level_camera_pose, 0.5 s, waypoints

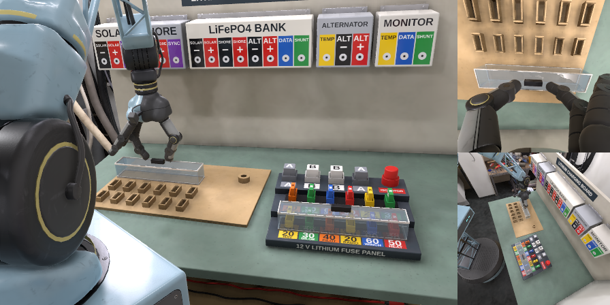R -231 442 1006, 0 100 0, -95 0 30, 49, tips 0 -37 176, 30 122 159, 0 35 178, -30 125 157. Camera 527, -3 41 91, 100 6 0
R442610501500600500405500530049t500500500i500500500m500500500r500500500

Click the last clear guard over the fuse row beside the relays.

R442613502500600500405500530046t500503500i500503497m500497500
